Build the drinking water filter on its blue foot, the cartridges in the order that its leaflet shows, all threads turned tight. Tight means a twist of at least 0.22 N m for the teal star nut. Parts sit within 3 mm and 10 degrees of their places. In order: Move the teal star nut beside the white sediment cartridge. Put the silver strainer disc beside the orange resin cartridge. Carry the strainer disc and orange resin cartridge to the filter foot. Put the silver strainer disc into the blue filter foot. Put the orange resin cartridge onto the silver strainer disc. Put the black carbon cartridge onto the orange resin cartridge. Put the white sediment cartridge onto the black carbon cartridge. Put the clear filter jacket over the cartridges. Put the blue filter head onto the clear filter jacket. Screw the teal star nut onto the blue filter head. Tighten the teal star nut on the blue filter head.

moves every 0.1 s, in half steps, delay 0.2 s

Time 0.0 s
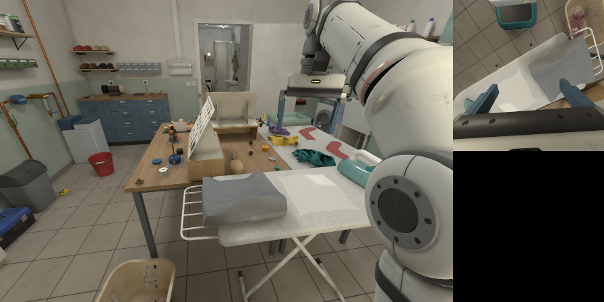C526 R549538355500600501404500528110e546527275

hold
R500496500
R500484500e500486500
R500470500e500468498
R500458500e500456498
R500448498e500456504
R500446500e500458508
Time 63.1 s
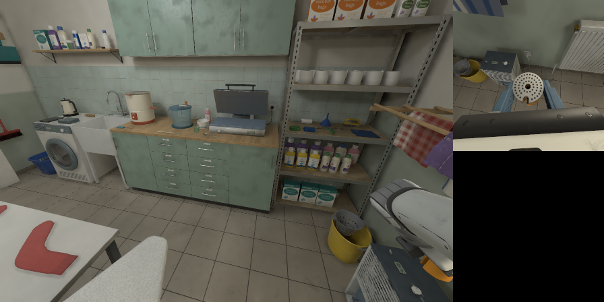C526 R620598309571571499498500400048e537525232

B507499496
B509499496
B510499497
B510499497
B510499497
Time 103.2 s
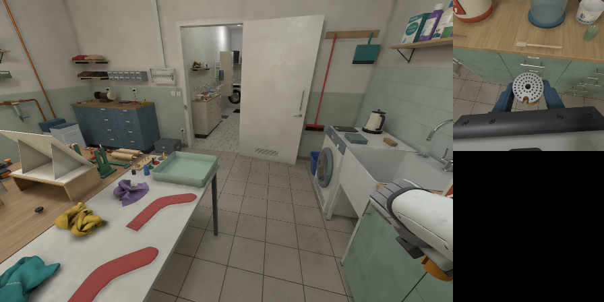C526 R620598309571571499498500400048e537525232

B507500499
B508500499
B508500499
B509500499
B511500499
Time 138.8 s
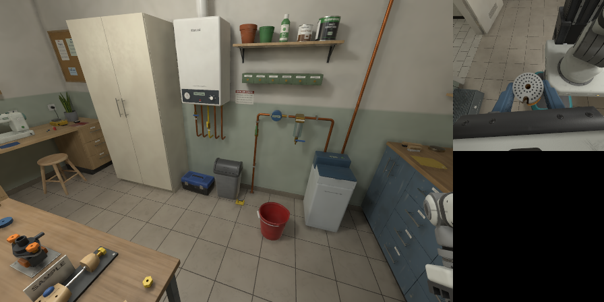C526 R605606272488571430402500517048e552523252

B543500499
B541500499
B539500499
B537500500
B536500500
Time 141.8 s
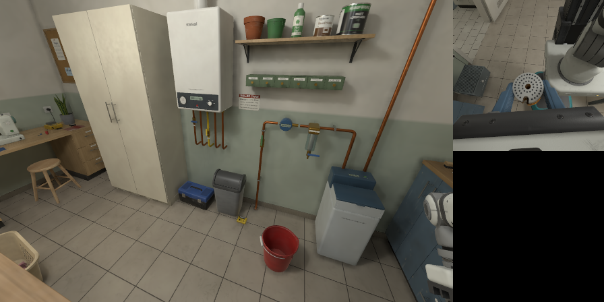C526 R605606272488571430402500518048e552524254

B536502550
R500500502 B539503554
B541503558
B544503560
B546504562
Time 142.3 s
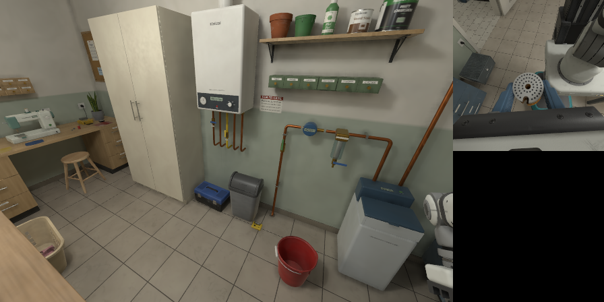C526 R605606272488571430402500517048e552523253

B549505565
B550506568
B553507570
B554508570
B555508570
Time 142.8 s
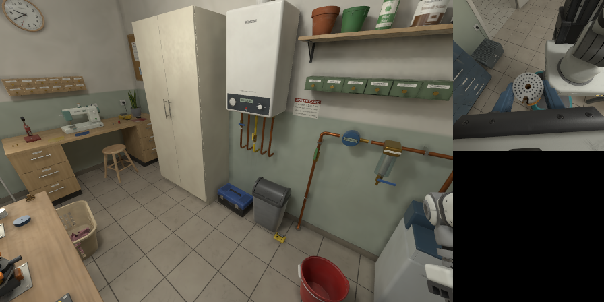C526 R605606272487571430402500518048e552524252

B556509571
B559511566
R495500505 B559509563
B559509563
B561512561
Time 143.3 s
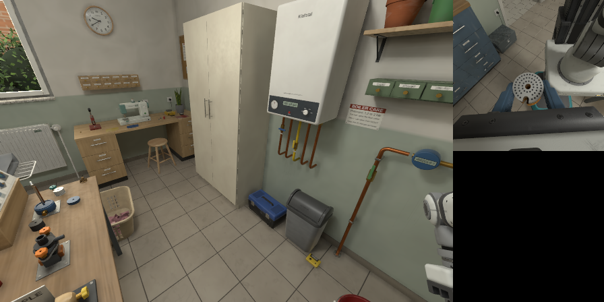C526 R605606272488571430402500517048e552523251

B562511560
B561510560
R503498494 B565513558
B563511561
B561510562
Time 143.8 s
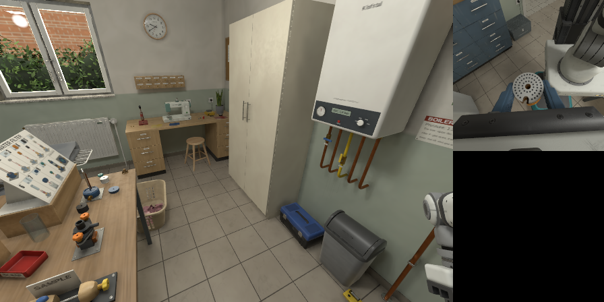C526 R604607273487571431402500518048e551524252

B561513558
B560514556
B557512556
B557514556
B556515554
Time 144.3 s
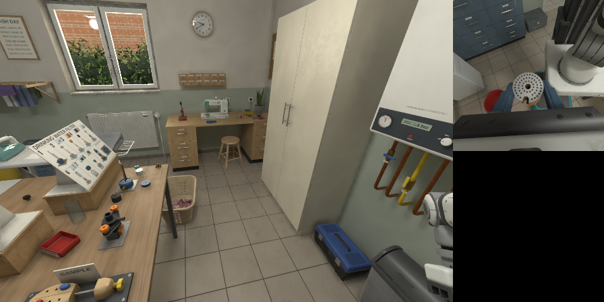C527 R605606272488570430402500517048e553523253

B551513554
B550515551
B548517546
B544516547
B541517545
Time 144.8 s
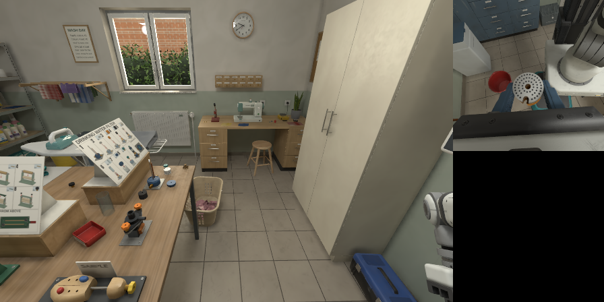C526 R605606272487571431402500518048e552523252

B539518540
B536518539
B533518536
B531520530
B528520527
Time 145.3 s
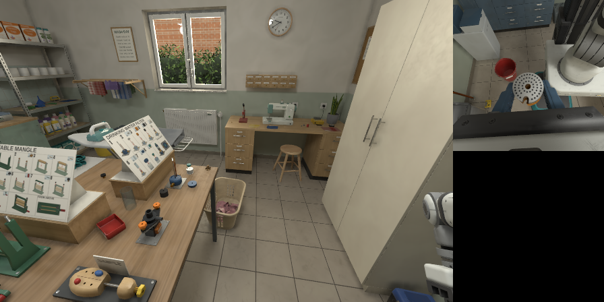C526 R605606272488571430402500517048e552524253

B524520523
B521521519
B518521514
R500500498 B515521510
B511522505
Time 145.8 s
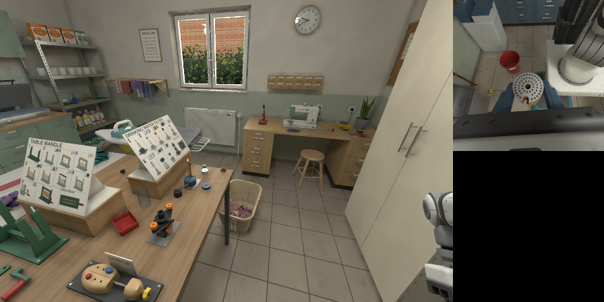C526 R605606272488571430402500517048e552523254

B508522500
R500498496 B505522498
B503522496
B507522495
B516522495
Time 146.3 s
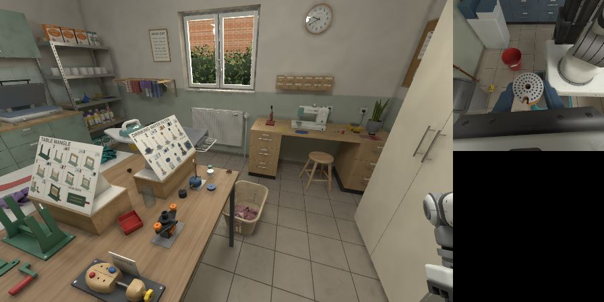C526 R605606272488571430402500517048e552523255

B523521490
B522520486
B513520484
hold
hold
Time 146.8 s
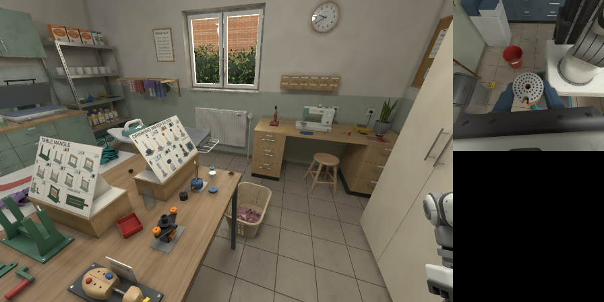C526 R605607272487570430402500517048e552523253

hold
hold
hold
hold
hold
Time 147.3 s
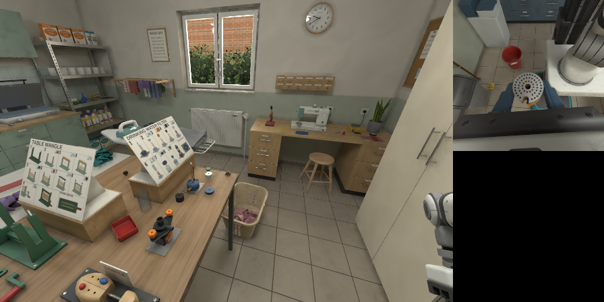C526 R605606272488571430402500518048e552523255

hold
B500500500
B501500500
B506500500
B514500500
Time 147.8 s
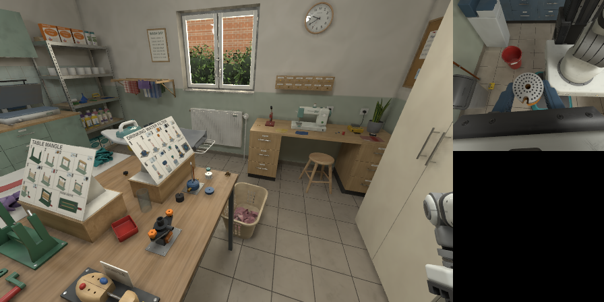C526 R605606272488571430402500517048e552523255

B522500500
B529500500
B536500499
B542500498
B547499497
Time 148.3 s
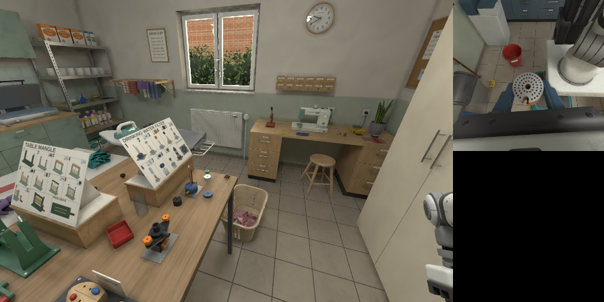C526 R605606272488571431402500517048e552523253

B551499497
B554499497
B555499497
B554499496
B553499496
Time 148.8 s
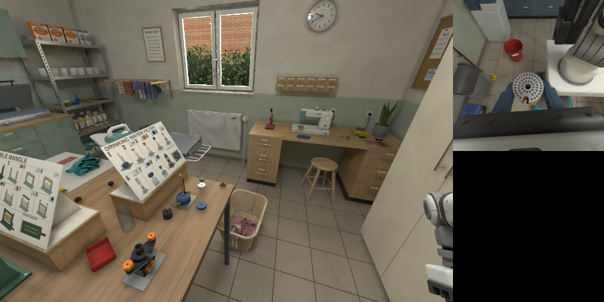C526 R605606272488571430402500517048e551523252

B550499496
B545498496
B540498496
B534498496
B527498497
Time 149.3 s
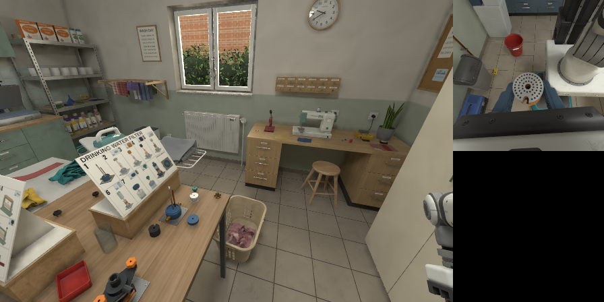C526 R605606272488571430402500517048e552523253

B519498497
B510498498
B505498500
B507498504
B512498509
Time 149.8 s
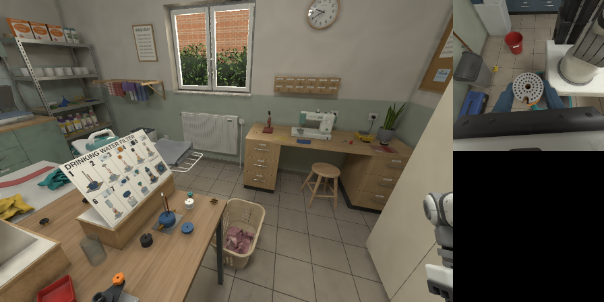C526 R605606272488571430402500517048e552523254

B519498516
B526498525
B532499536
R500500504 B537500545
B543501552
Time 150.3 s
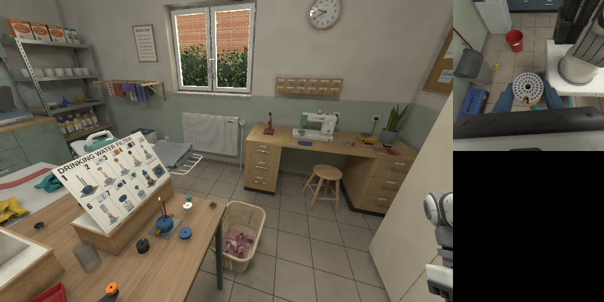C526 R605606272488571431402500518048e552523255

B548502556
B552503559
B554504562
B556505564
B557506565
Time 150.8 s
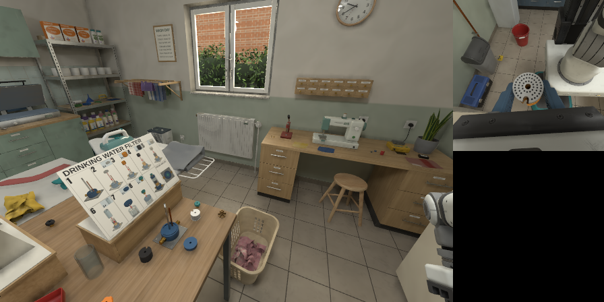C526 R605606272488571430402500517048e552524252

B557507563
B556508559
B554509554
B550509547
B546510539
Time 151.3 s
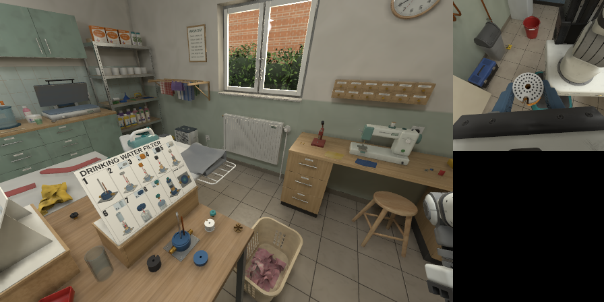C526 R605606272488571430402500517048e552523252

B541511527
B535511520
B530512512
B525512506
B518512501
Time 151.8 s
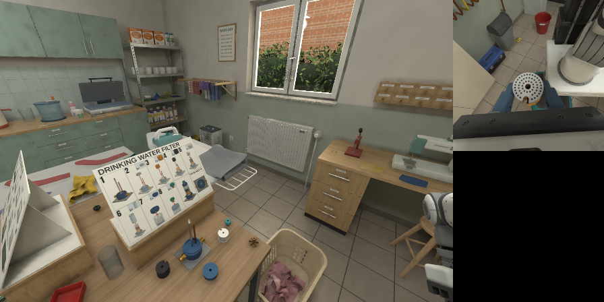C526 R605606272488571430402500517048e552524253

B512513495
hold
hold
hold
hold
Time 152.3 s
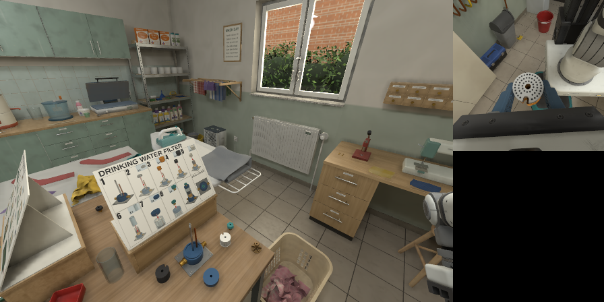C526 R605606272488571430402500518048e552523255

hold
R478506504500502500500 B500500500
R452514509500504500500
R422524513500506500500
R406532523500508500500
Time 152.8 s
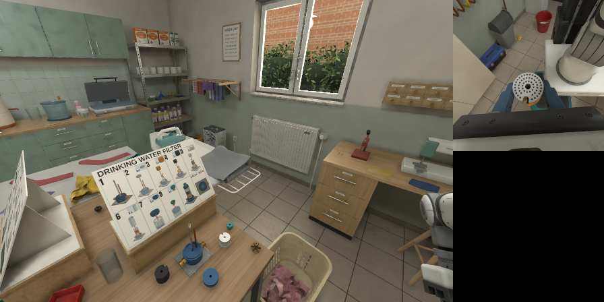C526 R602607273487571430402500518048e552523255

R396536527500508500500
R390534523502508500500
R388536523502510502500
R390536523500510502500
R390536523500510502500
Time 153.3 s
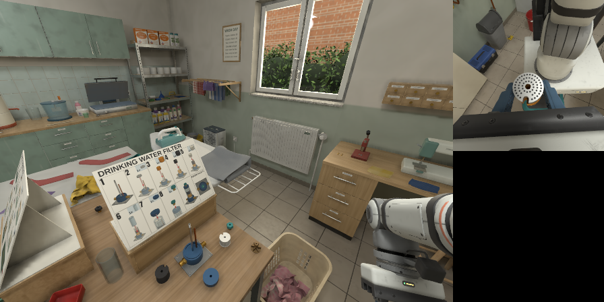C526 R576616278484571431403501524048e547523251

R390536523500510502500
R390536523502510502500
R390536525502510502500
R388536525500512502500
R388536523500512502500
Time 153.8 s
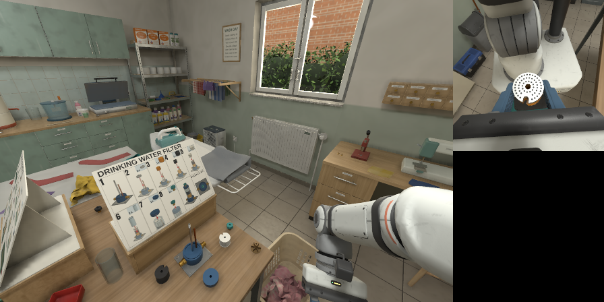C526 R548626284479571433405501531048e547523254

R390536523500510500500
R390536523502510500500
R390536527502510502500
R390536527502510502500
R390536525500510502500
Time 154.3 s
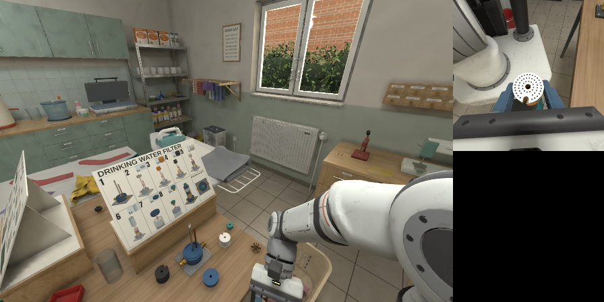C526 R519635290474571435408501538048e543524265

R390536525500510502500
R390538525500510502500
R390538525500510502500
R390540525502510502500
R390540527502512500500
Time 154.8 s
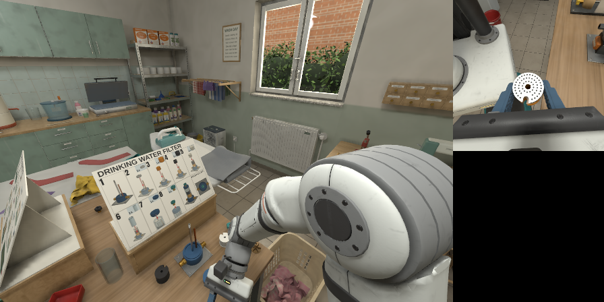C526 R490645296469571437411501545048e532529279

R394542525500510500500
R400544525500510502500
R420538521
R442526515502506502500
R470512508
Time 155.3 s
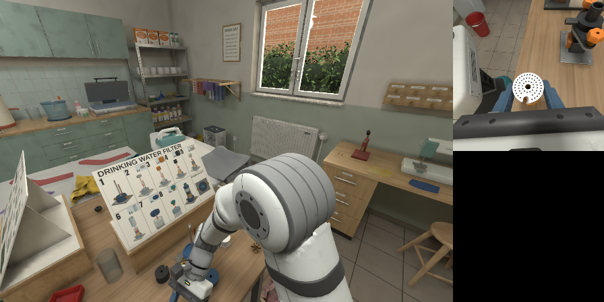C526 R463656301464571439415501552048e516538291

R490504502
hold
R500500500
hold
R500502502
R500516500
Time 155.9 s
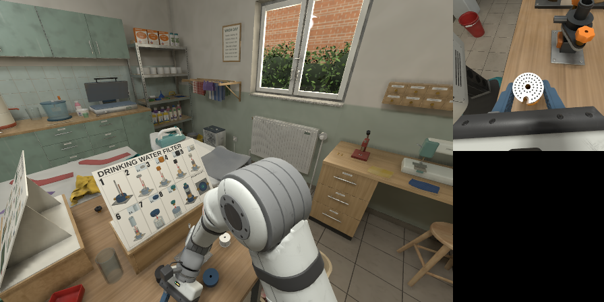C526 R458659303462571441416500554048e512541294

R500532500498500500500
R500544500
R500546502
R500542500
R500536500
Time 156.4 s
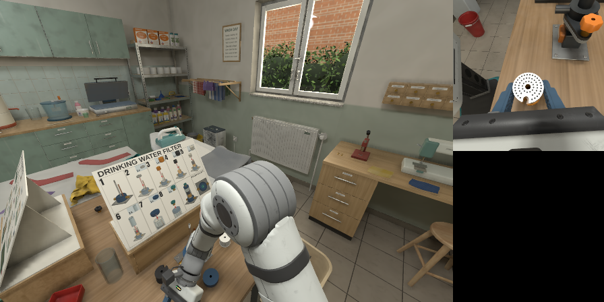C526 R458666303462570440416500554048e509544298

R502526500
R502516500
R500508500
R500504500500500500521
hold
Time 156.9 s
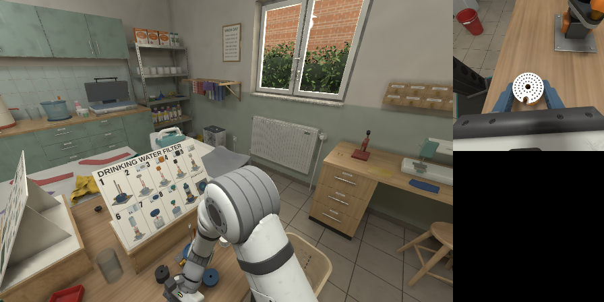C526 R458673303462570440416500554048e505549303

hold
hold
hold
hold
hold
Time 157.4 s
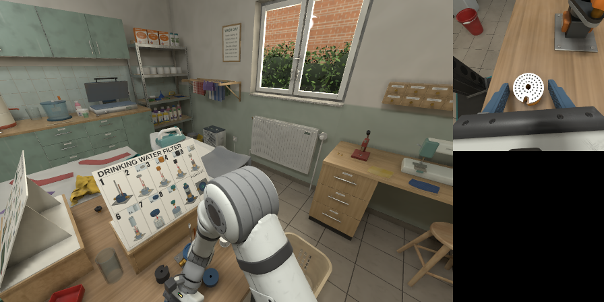C526 R458674303462570440416500554069e505550303

hold
R498496500504514498500
R498494500508528494500
R500492500510538492500
R498492502510542492500
R498492504510546490500
R500492504508546488500
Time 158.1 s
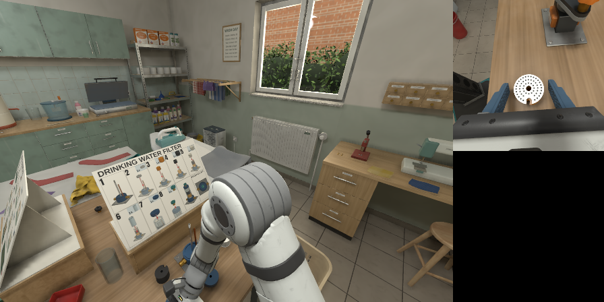C526 R457672303454575453429500570069e508545299

R500490504508546486500
R500490502508544488500
R500492502506540488500
R502496502504532490468
R500498502502518494500
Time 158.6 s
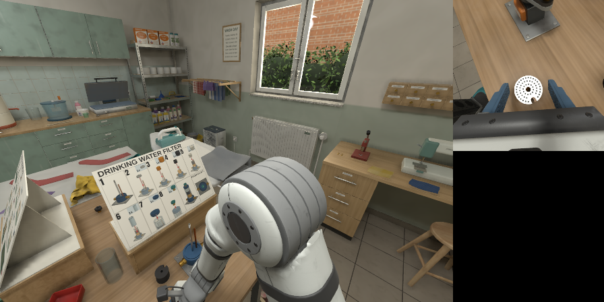C526 R457670304448583479463500593069e512537288

R500498500
hold
hold
hold
hold
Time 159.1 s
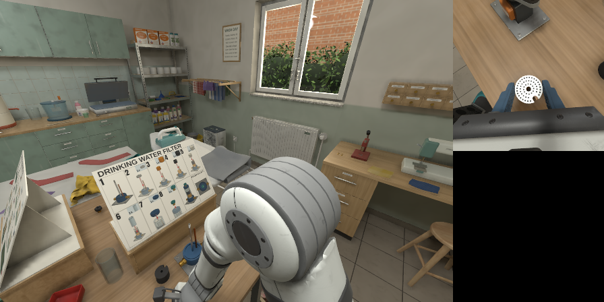C526 R457670304449585486473500596048e513535283

hold
R500480502
R500460510
R498438528500500502500
R495428550
R493426566498498502500
R493428574498498502500
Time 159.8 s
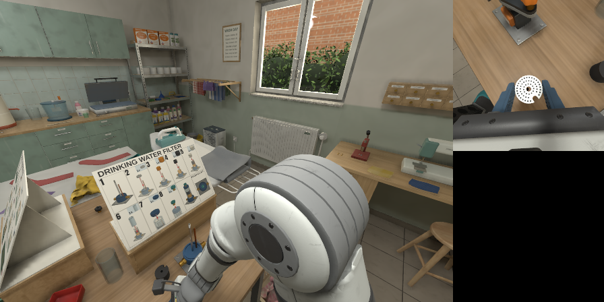C526 R457664306449585486473500596048e518532280

R493432578
R493432580500500504500
R493434582500498504500
R493436584
R493438584500500502500
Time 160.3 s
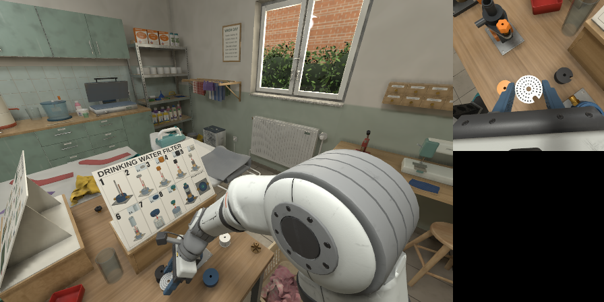C526 R455643326447583484472500596048e524530279

R495438584500500502500
R503450586500500500500
R509466586502500496500
R511482572502502494500
R511492552
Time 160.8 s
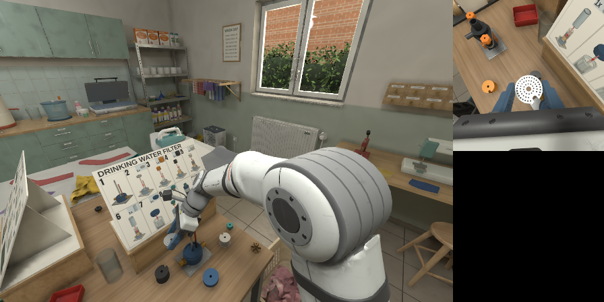C526 R454628348446583484471500596048e524533287

R506500526502500498500
R502500508
hold
hold
R510504506
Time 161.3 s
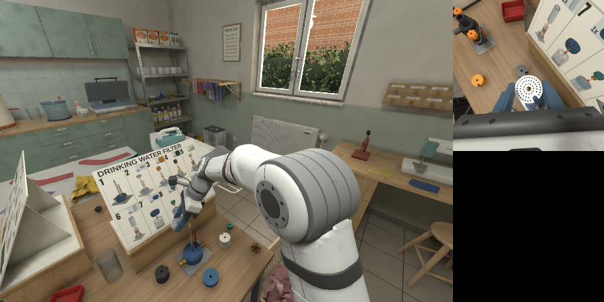C526 R456625360449585485472500596048e523536293

R518508514
R528512520498502502500
R532512522
R530512520500500502500
R522510516500500502500
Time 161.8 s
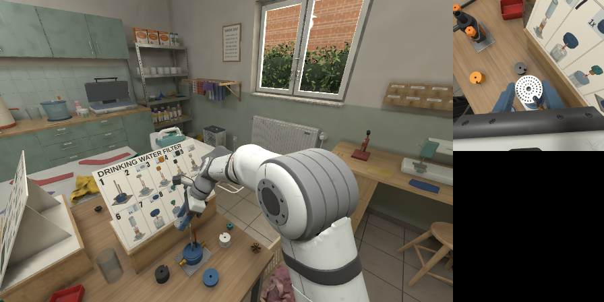C526 R460627362448584485472500596048e524537294

R512510508
R504512504
R500512500
R500510500
R500506500
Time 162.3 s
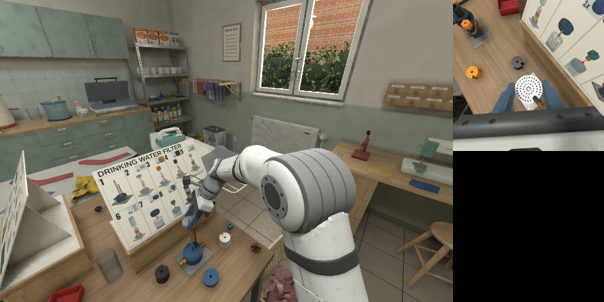C526 R464630366447584485473500596048e525538298

hold
hold
hold
R500518498
R500542498
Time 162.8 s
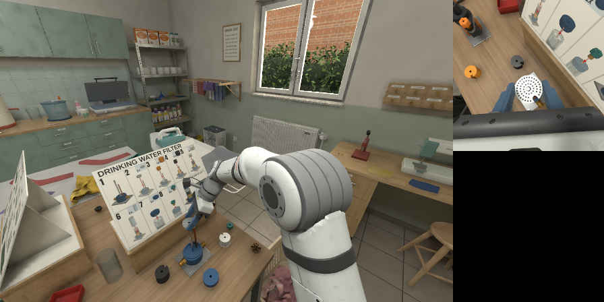C526 R464632366447584485473501596048e525539298

R500562500
R500570500
R500572500
R500574500
R500574500
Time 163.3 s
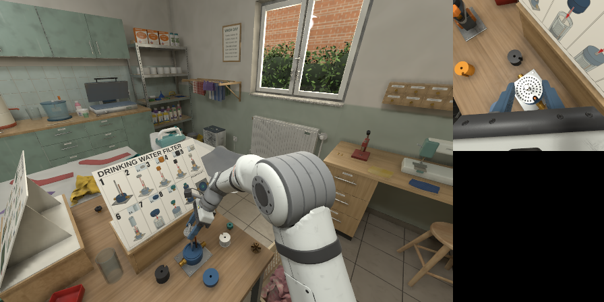C526 R464645366447584484473501596048e523542303

R500574500
R500566500
R500554500
R500538500
R500522500
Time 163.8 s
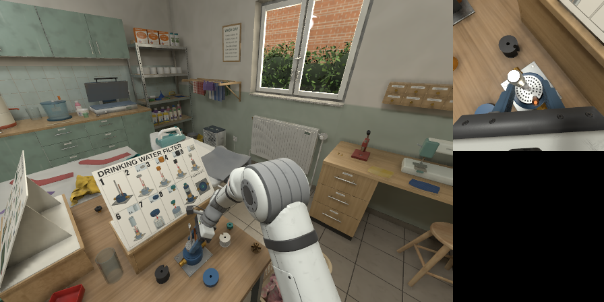C526 R464664365447584484472501596048e520550311

R500510500
hold
R500502500500500500500
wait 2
R500504500
hold
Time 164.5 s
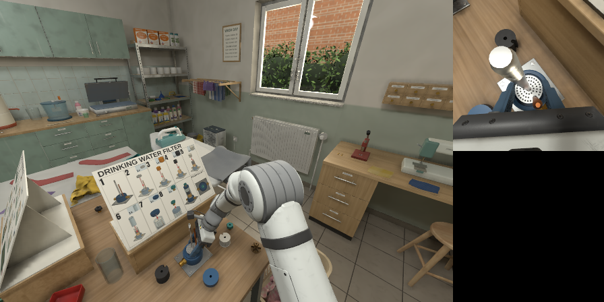C526 R464668366447583485472500596048e519552314

hold
R500502500
R500502500498500500521
R500500500
hold
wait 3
